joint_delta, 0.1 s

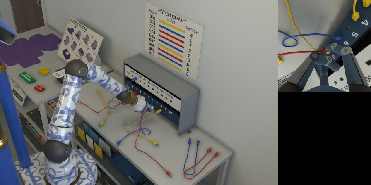R joints -42 35 -26 110 -44 -3 64, 632 174 102, 65 6 -75, 75 9 66, 19, tips 0 27 101, 12 3 143, -13 4 143. Torso joints 500. Base. Camera -183 -1025 1291, 43 68 -59, 85 -53 0

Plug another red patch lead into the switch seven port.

R555530551454484498490485i485499493m514498493 B500500500
